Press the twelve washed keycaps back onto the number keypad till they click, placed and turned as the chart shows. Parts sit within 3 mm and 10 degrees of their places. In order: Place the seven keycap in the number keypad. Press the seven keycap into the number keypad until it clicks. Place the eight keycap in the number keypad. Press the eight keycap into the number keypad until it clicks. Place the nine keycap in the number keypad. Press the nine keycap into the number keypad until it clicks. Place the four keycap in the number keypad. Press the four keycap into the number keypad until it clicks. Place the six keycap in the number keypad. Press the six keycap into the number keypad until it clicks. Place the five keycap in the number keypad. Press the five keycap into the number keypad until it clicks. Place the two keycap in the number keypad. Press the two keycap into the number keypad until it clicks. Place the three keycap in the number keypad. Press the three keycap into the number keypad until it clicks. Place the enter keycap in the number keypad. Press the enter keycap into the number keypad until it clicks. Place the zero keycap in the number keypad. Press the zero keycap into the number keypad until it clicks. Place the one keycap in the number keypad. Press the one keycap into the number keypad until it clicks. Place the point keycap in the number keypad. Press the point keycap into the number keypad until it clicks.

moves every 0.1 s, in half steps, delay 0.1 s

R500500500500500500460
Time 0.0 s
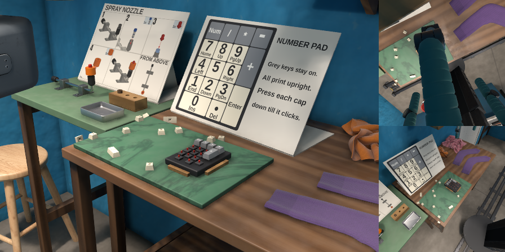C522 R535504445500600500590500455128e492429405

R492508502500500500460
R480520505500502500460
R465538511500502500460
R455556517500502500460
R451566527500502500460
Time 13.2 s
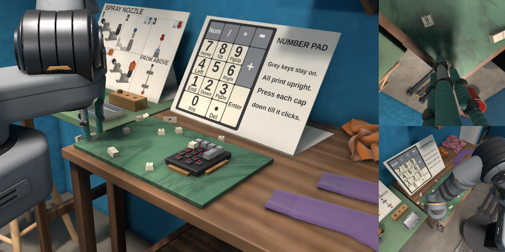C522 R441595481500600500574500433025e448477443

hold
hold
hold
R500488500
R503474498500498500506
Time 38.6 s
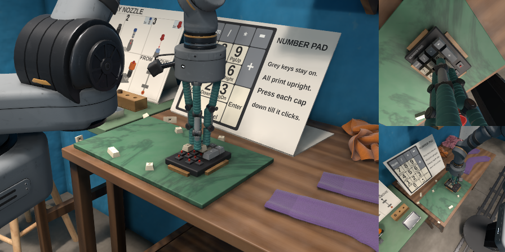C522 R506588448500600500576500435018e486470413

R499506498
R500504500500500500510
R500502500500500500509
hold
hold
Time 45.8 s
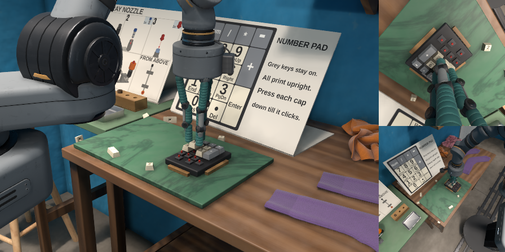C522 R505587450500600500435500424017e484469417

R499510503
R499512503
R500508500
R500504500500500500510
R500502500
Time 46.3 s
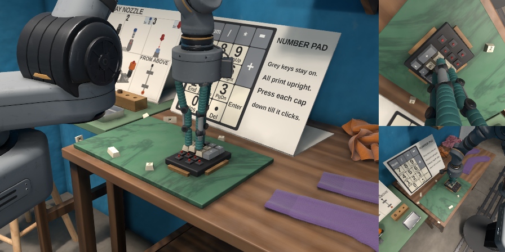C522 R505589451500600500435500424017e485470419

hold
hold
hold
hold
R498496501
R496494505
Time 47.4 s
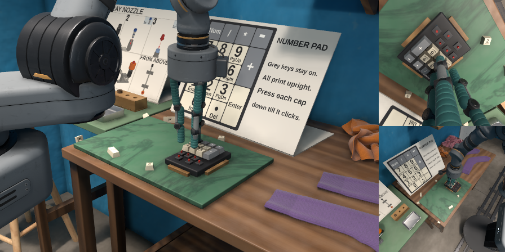C522 R502589454499600504435502424027e484470419

R501510502
hold
hold
hold
R501496502497500499500
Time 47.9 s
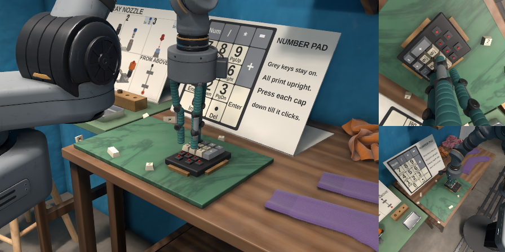C522 R502589454499600503435502424027e484470420

R497486499494496497500
R479482487495478499500
R456488472497456499500
R432494459500430500500
R415500450500414500500e460478456
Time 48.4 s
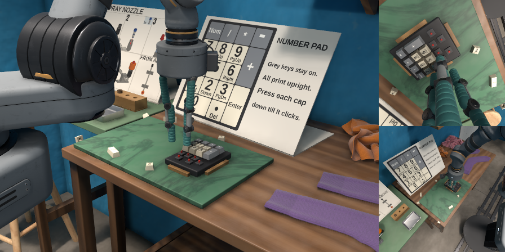C522 R496586450500600500455500411027e480468418

R424508454500424500500e467486468
R446512462499444503500
R471510482499470503500
R492504498
R500500500499500503500
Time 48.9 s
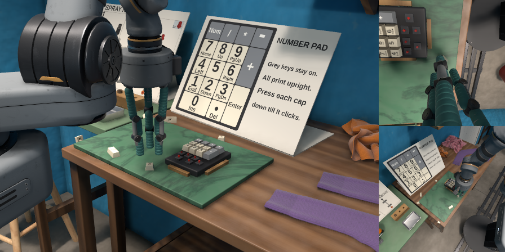C522 R481588441501600501506501400027e472464411

R500500500
hold
R498502501
R499514505
R499524510
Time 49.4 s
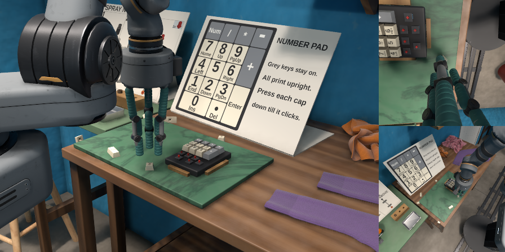C522 R481589442500600500506500400027e473465413

R500528507
R499526503
R500518500
R500510500500500500487
R500506500
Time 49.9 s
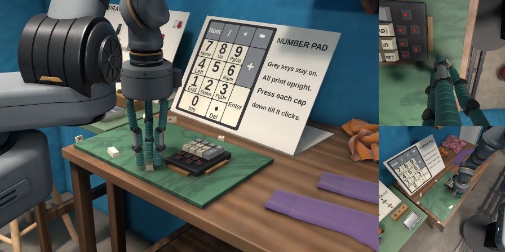C522 R481595443500600500505500400027e474468418

hold
hold
hold
hold
R500488500
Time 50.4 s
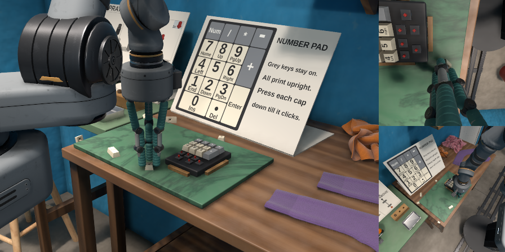C522 R481595443500600500505500400018e474468419

R500474500500498500506
R504462500500484500500
R510456501500466500500
R517466502500442500500
R522482501499422498500
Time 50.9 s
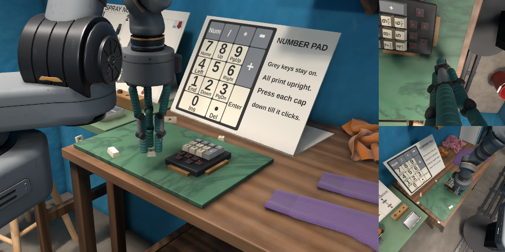C522 R482587443500600501524501403018e473464412

R524494502499412498500
R525500504500406500500
R527500503500404500500
R526500501500404500500
R526500501500404500500
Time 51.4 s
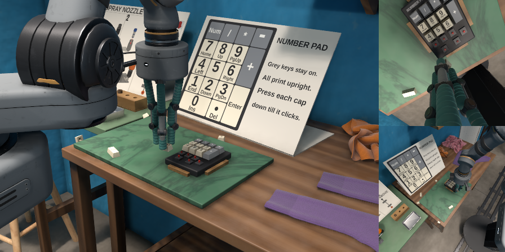C522 R489585443500600500589500455018e476465410

R527500503500402500500
R527500503500404500500
R526502501500406500500
R524500502502410499500
R522500501502418499500
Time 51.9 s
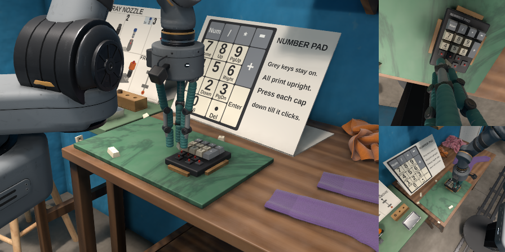C522 R496585444499600500591501542018e480467409

R517504502499438498500
R510510501499460498500
R505508501500480500500
hold
hold
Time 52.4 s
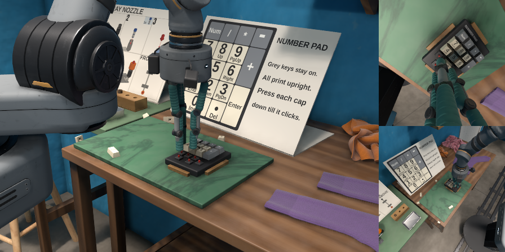C522 R499587444499600500565501576018e482468410

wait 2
R500502500
R500506500501500497500
R500510500
R500510500500500500500
R500510500
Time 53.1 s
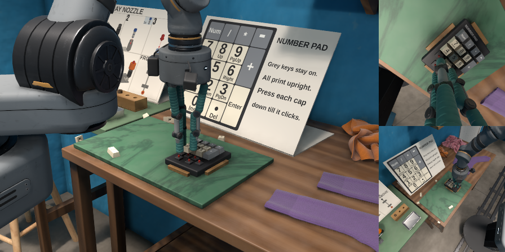C522 R499588444501600500565499576018e482469410

R500508500
R500504500500500500510
R500502500500500500509
hold
hold
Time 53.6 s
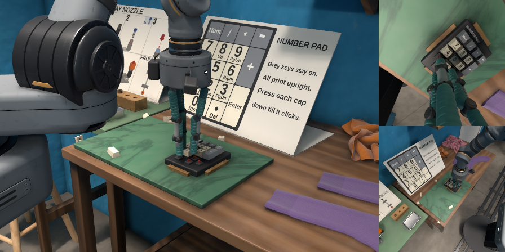C522 R499590444500600500565500576025e483470412

hold
hold
R502494499
R506488494
R515492486496500498500
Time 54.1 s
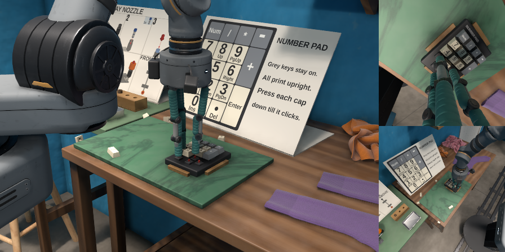C522 R500589444500600500565500576027e483469411

R520498479492500498500
R515504486
R506510494497500499500
R502510499
R499510498
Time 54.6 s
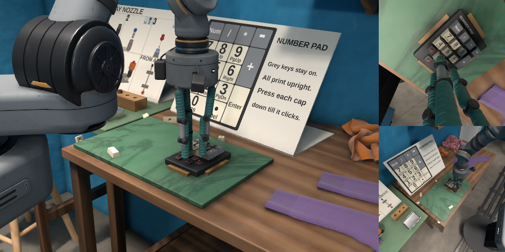C522 R503589441501600497565502576027e484470411

hold
hold
R499496498503500501500
R500484500506502503500
R503482510505516501500
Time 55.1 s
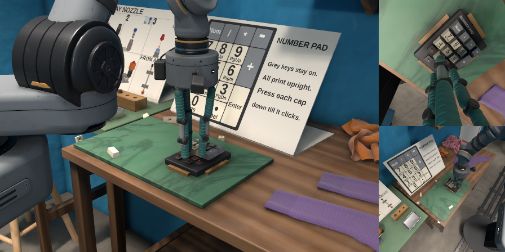C522 R503588441501600499565500576027e484469410

R508488521502534499500
R514496536500556500500
R518500543498574501500
R521500548500586500500e513522534
R521502552500592500500
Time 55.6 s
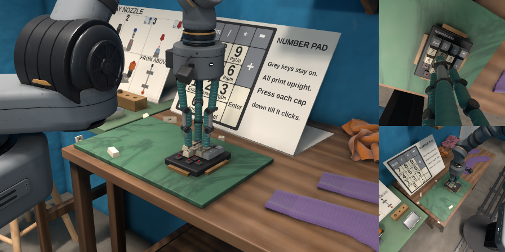C522 R506586449500600500593500536027e485470413

R523500551500594500500
R524500553502594499500
R522500554502594499500
R521500552502592499500
R524500553499592498500
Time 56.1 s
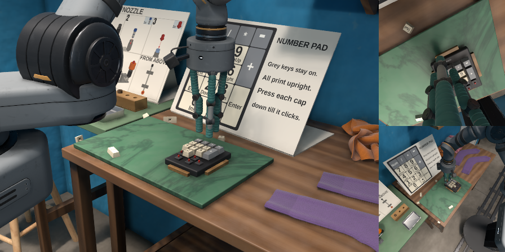C522 R513586463499600500586500450027e489476423

R524502553499592498500
R522502554502594499500
R523500551502592499500
R522500550501588497500
R520502546501578497500
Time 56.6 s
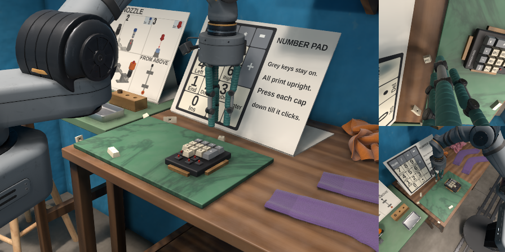C522 R520586479499600499508499400027e491484437

R514508536501560497500
R509512520502538499500
R506510510502520499500
hold
hold
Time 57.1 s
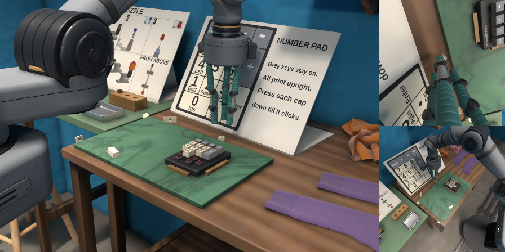C522 R522588484500600500475500403027e492489441

hold
R500516504
R500534507
R500542507
R500538504502498499500
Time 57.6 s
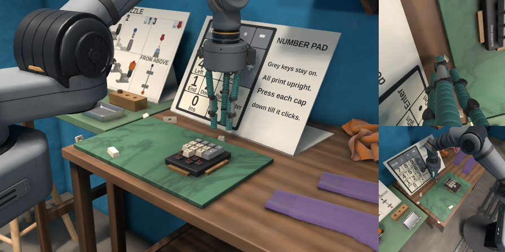C522 R522593485500600500475500403027e493491442

R500526500
R499514498502500499487
R500506500
R500502500500500500500
hold
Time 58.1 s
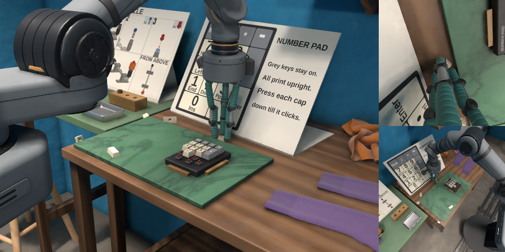C522 R522598486500600501476501403019e493494444

hold
hold
R500476500
R501452497500502500506
R492444479498506501500
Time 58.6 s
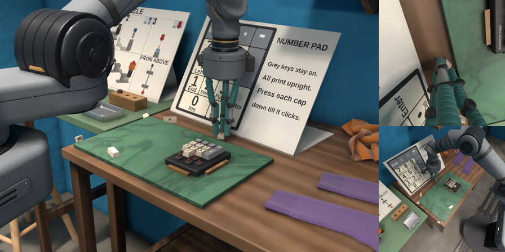C522 R522595486501600501476501403018e493493443

R483452459498514501500e489456458
R475466434498522501500e487446443
R469480411499528503500
R463492406499530503500
R462498404498530501500
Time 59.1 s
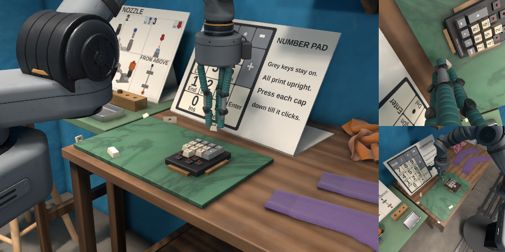C522 R516585469501600501458501409017e490479431

R462500404498530501500
R465500409497530502500
R473504426497524502500
R480510447498518501500
R488508472498510501500
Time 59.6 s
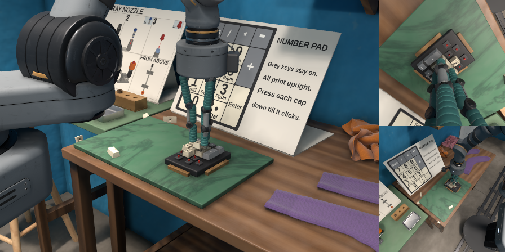C522 R507586446501600501436501423017e485468415

hold
R500500500
hold
hold
hold
R498504501
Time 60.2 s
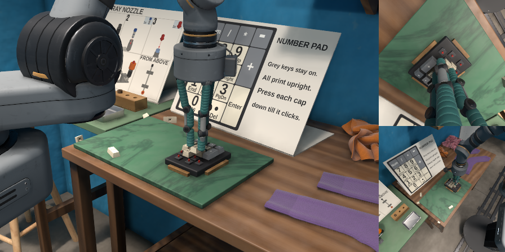C522 R506586444500600500434500425017e485467414

R498506501501498502500
R498508501
R500510500
R500510500
R500508500
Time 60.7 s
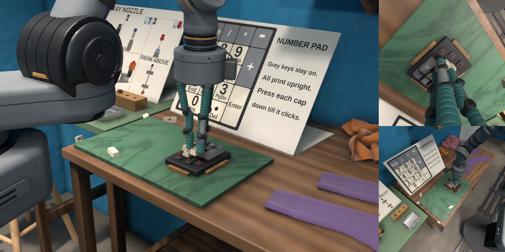C522 R506588444499600500435500424017e485468415

R500506500500500500510
hold
hold
hold
hold
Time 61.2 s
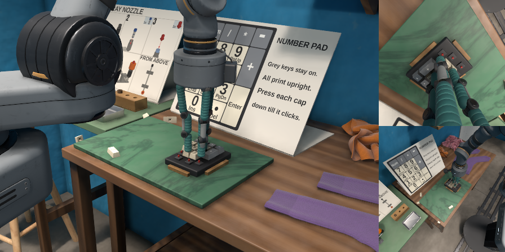C522 R506589444499600500435500424027e486468415

hold
R499496503
R496494505
R487494514504500500500
R480498521507500500500
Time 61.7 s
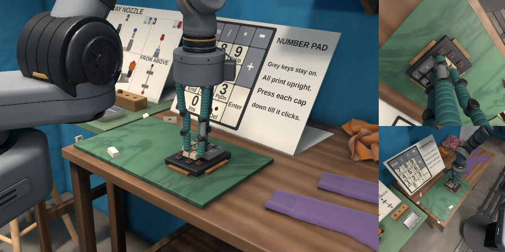C522 R505588445500600501435500424027e485468415

R484504516505500501500
R494510506
R500510500
R502510499
R500510500
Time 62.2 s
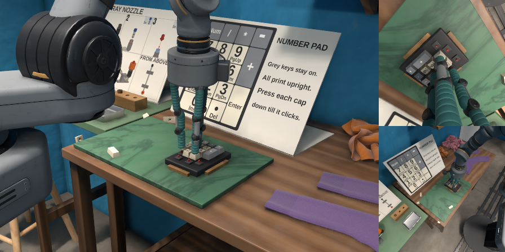C522 R503589448499600504435503424027e484468416

R500510500
hold
hold
R500496500497500499500
R497486499494498497500
R480484505495484499500
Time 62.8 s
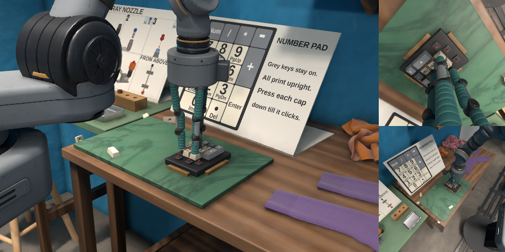C522 R503588448500600502435502424028e483467416

R455488510497464499500
R429494518500442500500
R409498523500426500500
R400500524500420500500
R399500525500418500500
